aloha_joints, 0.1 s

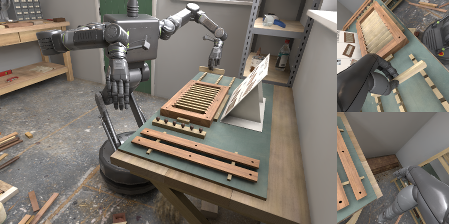R joints 97 54 -81 93 -121 83 -118, 590 -334 987, 0 0 -100, 91 -41 0, 96, tips 15 -12 123, 21 106 124, 4 106 125, -13 107 122, -28 104 102. L joints 56 118 -71 116 129 -57 -75, 238 476 890, -7 14 -99, -50 85 15, 0, tips 16 -39 124, 23 -55 125, 6 -54 125, -10 -41 57, -22 -41 52. Torso joints 240. Base. Camera 1270 -648 1333, -70 53 -47, 58 81 5
[0.974, 2.067, -1.238, 2.023, 2.248, -0.986, -1.310, 0.00, 0.016, -0.039, 0.124, 0.023, -0.055, 0.125, 0.006, -0.054, 0.125, -0.010, -0.041, 0.057, -0.022, -0.041, 0.052, 1.697, 0.943, -1.422, 1.615, -2.111, 1.440, -2.058, 1.00, 0.015, -0.012, 0.123, 0.021, 0.106, 0.124, 0.004, 0.106, 0.125, -0.013, 0.107, 0.122, -0.028, 0.104, 0.102, 0.240, 0.000, 0.000, 0.000]

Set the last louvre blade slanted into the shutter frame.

[0.884, 1.965, -1.073, 2.126, 2.088, -0.942, -1.029, 0.00, 0.021, -0.080, 0.099, 0.018, -0.032, 0.114, 0.005, -0.033, 0.111, -0.010, -0.042, 0.056, -0.021, -0.041, 0.051, 1.696, 0.943, -1.422, 1.614, -2.111, 1.439, -2.059, 1.00, 0.015, -0.012, 0.123, 0.021, 0.106, 0.124, 0.004, 0.106, 0.125, -0.013, 0.107, 0.122, -0.028, 0.104, 0.102, 0.241, 0.000, 0.000, 0.000]
